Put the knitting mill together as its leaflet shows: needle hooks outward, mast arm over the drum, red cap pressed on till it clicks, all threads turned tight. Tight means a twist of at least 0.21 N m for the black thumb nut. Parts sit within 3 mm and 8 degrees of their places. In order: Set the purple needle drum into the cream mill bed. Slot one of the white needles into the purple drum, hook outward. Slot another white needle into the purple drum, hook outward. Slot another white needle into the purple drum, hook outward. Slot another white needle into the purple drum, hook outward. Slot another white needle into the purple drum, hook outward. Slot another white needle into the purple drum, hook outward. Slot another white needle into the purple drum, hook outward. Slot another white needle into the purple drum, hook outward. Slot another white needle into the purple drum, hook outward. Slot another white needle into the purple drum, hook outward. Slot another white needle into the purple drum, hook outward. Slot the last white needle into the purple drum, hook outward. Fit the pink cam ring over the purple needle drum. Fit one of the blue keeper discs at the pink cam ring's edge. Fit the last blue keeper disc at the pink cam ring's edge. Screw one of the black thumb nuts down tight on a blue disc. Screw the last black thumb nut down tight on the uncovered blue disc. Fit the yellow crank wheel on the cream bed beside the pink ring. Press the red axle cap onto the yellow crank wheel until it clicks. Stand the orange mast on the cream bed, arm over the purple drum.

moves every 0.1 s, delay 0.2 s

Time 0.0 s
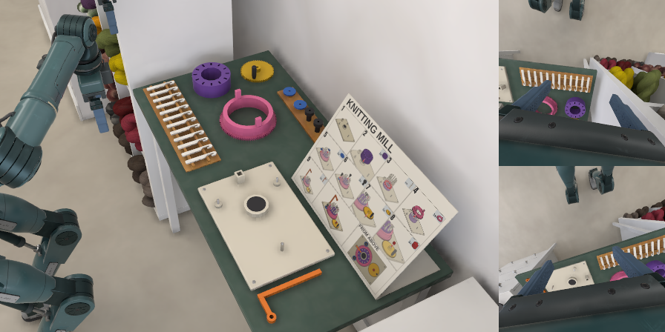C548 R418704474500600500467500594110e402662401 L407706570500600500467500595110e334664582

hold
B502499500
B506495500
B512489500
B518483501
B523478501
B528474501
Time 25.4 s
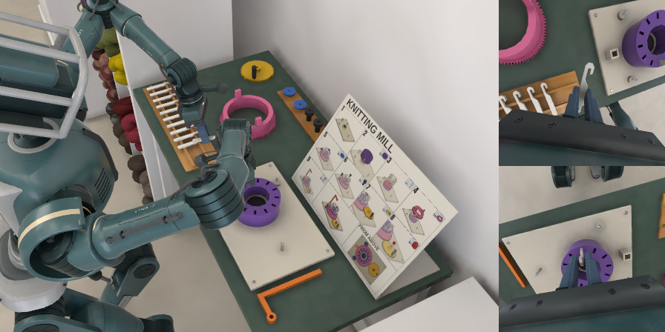C548 R495761461500600499458501591014e488678391 L476761508527594479479484403011e405694567

R501462518517500508503e500500478 L523478479493534481500
R501461530527500512500 L522479480494532482500
R502463537534500516500 L519481482494530483500
R503467536534500516500 L516484484495526485500
R504472531530500513500 L513486487496522488500
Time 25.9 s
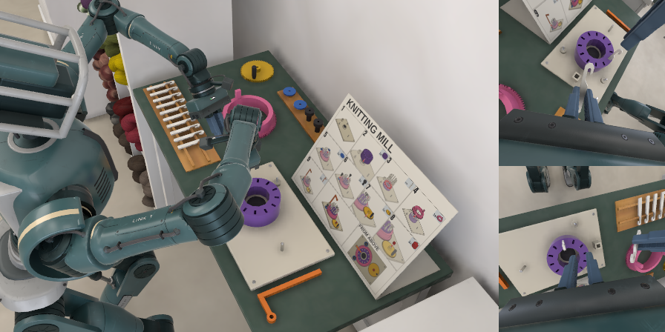C548 R495744471487595528460469586017e488678383 L487751498535580452429489431011e406699568

R502478523522500510500 L509489490497517491500
R501485515515500507500 L506492493497512493500
R501493508508500503500 L504496496498506496500
R500498503503500501500
hold
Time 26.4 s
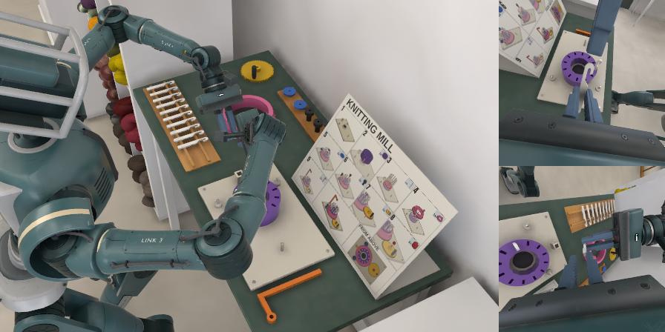C548 R496732483470571563470430565017e492692375 L492745493530571436410500457011e411705566

hold
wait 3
R499501500
hold
hold
hold
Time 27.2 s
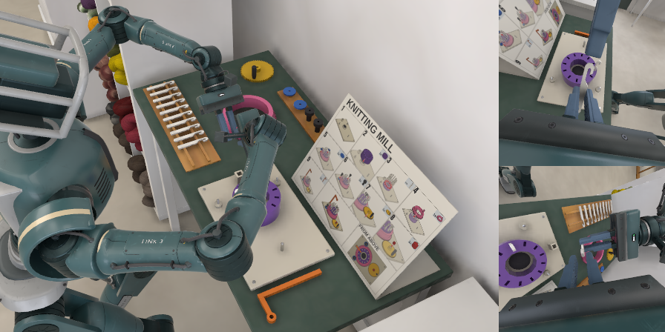C548 R496732483470571564470429564017e493693375 L492745493530570436409500458011e411705566

R497505505e500497505
R494510511 Le499495500
R493512513
R495510510501500500483
R497506505
R498502502 L500500500
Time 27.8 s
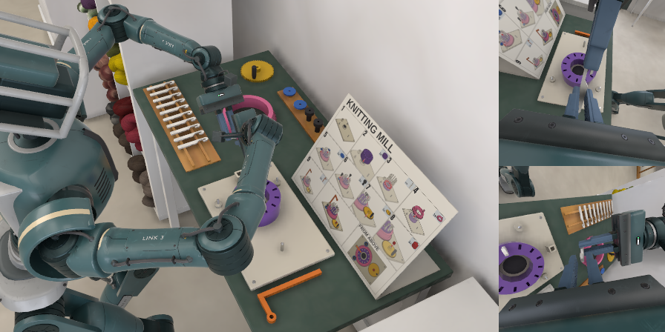C548 R494736487470571564470429564017e493693378 L492745493530570436410500457011e411704566

hold
R500500500 L500500500500500500510
L500500500500500500509
hold
L500500500
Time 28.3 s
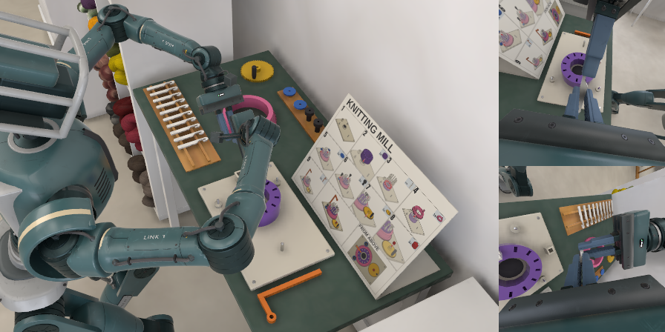C548 R493737488470570565470429563004e493694379 L492745493530571436409500458012e411704566

R500499500499500500500 L500499501
R500491498497501500500 L496493508500499500500
R500483495494504499500 L492488516501496502500
R500485487485510497500 L485496522503487508500
R500493478474516495500 L480510525505476514500
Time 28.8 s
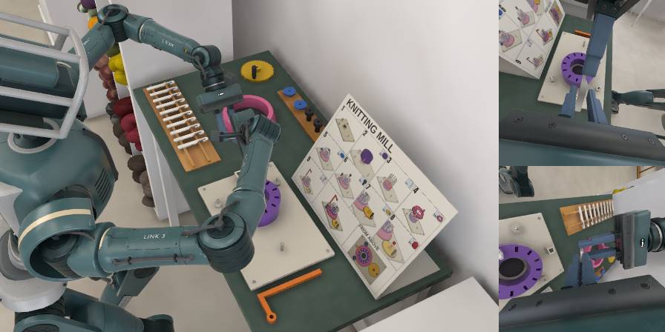C548 R494735488471572563471431566004e492690379 L491743495531571436410500456020e408703567

R500499470466521494500e477446520 L475523528507465520500
R499504466462524493500e474449529 L471531530508457523500
R500511467464522493500e477462533 L468534531509453525500
R500518473470518494500e484478532 L467535531509453526500
R500529483482512497500e494495524 L466535531509453527500
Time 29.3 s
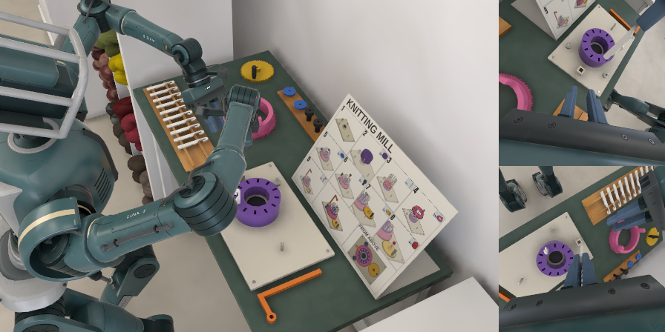C548 R493733476492595529490470595004e484670386 L481750507535585460442485420020e399698570

R500537493492506499500e503506515 L466534530509454526500
R500534498 L469534525509460523500
R500523500 L475535519507468518500
R500512500500499500500 L484531511504480511500
R500504500 L493523505502491505500
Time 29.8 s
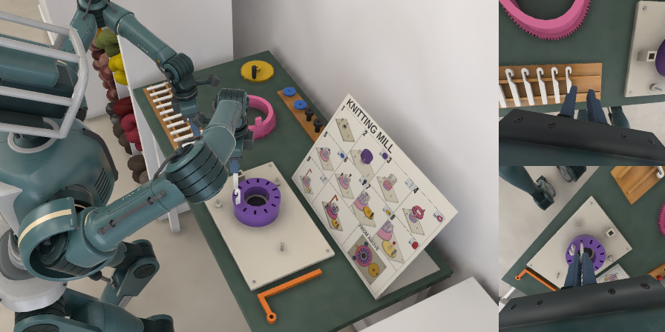C548 R493748468500600500508500600004e482668397 L462770524507600497530495405020e401695568

L498513501
hold
hold
hold
hold
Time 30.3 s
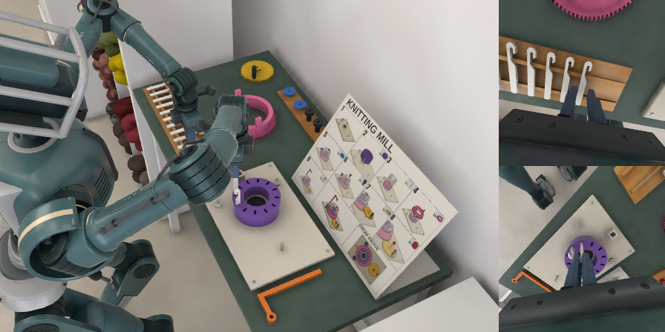C548 R493750468500600500507500600004e482669397 L459778526500600500542500409020e403697568

hold
R500501500 L500506500
R500503500 L500513500
R500505500 L500515500
R500506500 L500512501500500500480
R500507500 L500507501
R500506500 L500503500
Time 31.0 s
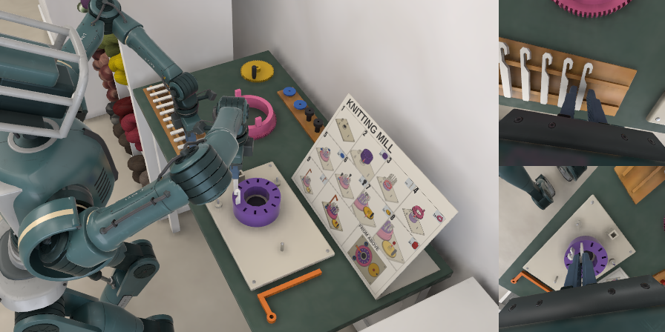C548 R493752468500600500507500600004e483669398 L459783526500600500542500409020e404699568

R500504500
hold
hold
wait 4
R500509500499501500500 L500492500
R500517500 L501483500500501499500
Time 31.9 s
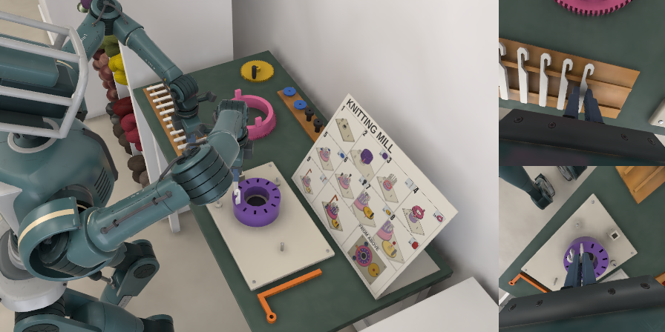C548 R493754468500600500507500600004e483670398 L459784526500600500542500409011e405699568

R500521500500501500500 L505475496499505497500
R501518500501501500510 L509471492498511494500
R500511500 L515469487496518490500
R500504500500500500500 L520471483495523487500e493492500
Re497497503 L525474478494529485500
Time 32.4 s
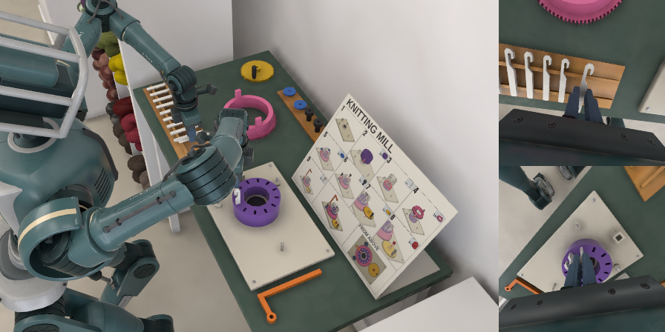C548 R493762468500600500509500600010e485674400 L462773524506600498532496405011e401696569

R500498500 L527476474494533482500
R500490501501499500500 L528478473493535481500
R500481503504497500500 L528479473493535481500
R502469509513492502500 L528478473493535480500
R504461516523486504503 L526478472493534480500
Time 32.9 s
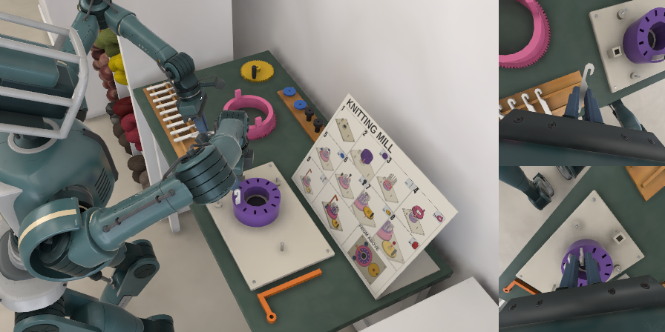C548 R493760468500600501508499600014e484672399 L475760511528593476473484405011e401696569

R505460523531480506500 L524479474493533482500
R504463525535477507500 L522481476494530484500
R505468523534478506500e514537466 L519483480495526485500e515509496
R504473518529482505500 L515486483495522487500e515508495
R502480513521487504500 L511489487496517490500
